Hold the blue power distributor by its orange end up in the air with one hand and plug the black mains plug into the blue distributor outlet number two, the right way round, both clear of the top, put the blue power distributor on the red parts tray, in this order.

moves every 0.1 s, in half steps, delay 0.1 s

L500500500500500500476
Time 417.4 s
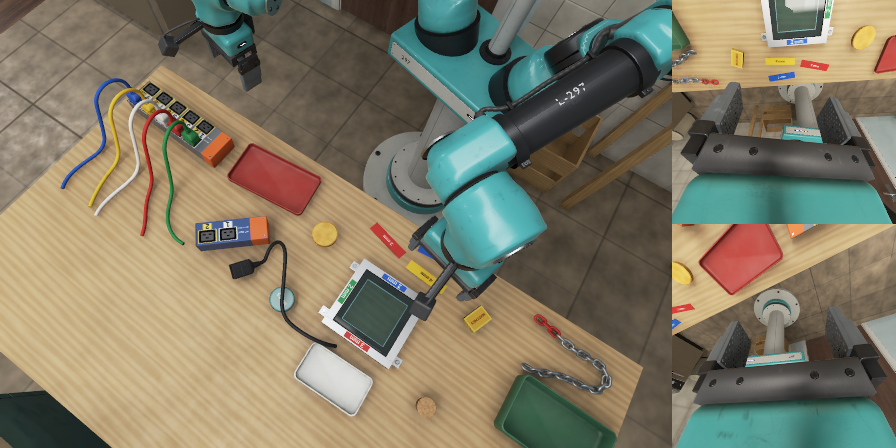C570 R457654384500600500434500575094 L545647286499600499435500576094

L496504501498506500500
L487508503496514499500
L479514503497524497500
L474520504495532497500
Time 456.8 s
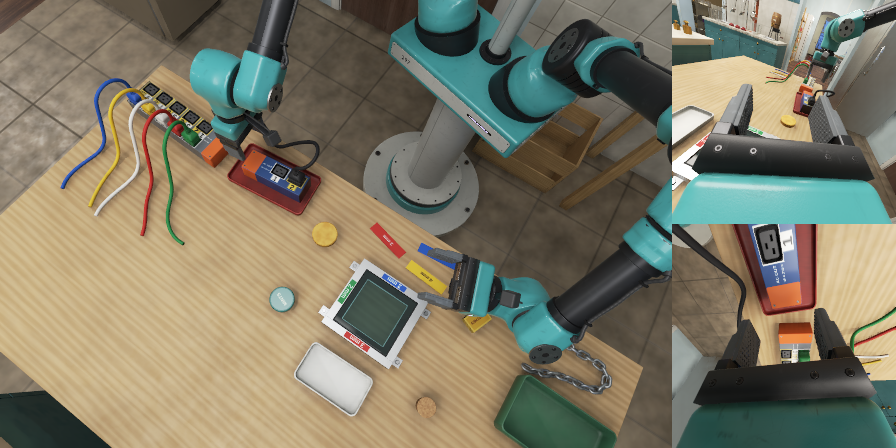C570 R457689365507600497453500412068 L545670289405483526528490595070

done
